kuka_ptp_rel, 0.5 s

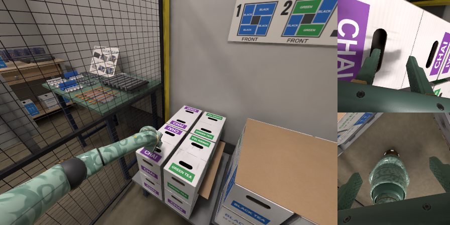R joints 51 137 -36 132 -82 90 -158, 273 -449 742, 0 1 -100, -65 -76 0, 110. L joints 60 29 -57 72 48 -71 -42, 688 248 425, 56 6 -83, 82 -22 53, 44. Torso joints 224. Base. Head 17 33. Camera 202 26 997, 80 25 -55, 29 -96 0

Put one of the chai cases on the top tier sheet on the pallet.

R: PTP_REL {A1 -0.08, A2 -0.05, A3 0.04, A4 -0.04, A5 -0.02, A6 -0.01, A7 0.03}
L: PTP_REL {A1 1.57, A2 -4.26, A3 -0.90, A4 -10.69, A5 -1.87, A6 7.70, A7 -5.19}
